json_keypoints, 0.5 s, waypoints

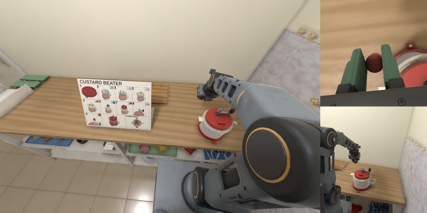R 480 -28 201, 51 3 -86, 4 -100 -1, 24. Base. Camera 17 173 627, 65 5 -76, 8 -100 0
{"arm": {"points": [418.4, -31.3, 304.5, 478.8, -6.5, 201.4, 480.5, -50.0, 201.1]}, "base": [0.0, 0.0, 0.000]}

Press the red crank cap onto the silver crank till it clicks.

{"arm": {"points": [351.2, -110.3, 315.3, 412.2, -110.4, 211.5, 409.0, -130.1, 211.5]}}
